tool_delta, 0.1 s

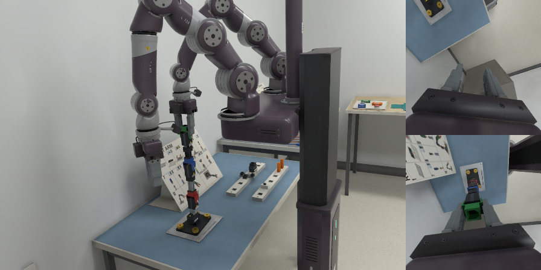R -94 348 1232, 1 100 0, 87 -1 -50, 41. L -172 390 899, 1 100 1, 37 1 -93, 48. Base. Camera 762, -2 29 96, 100 8 0

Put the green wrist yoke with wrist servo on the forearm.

R500500505500500500479 L500500500
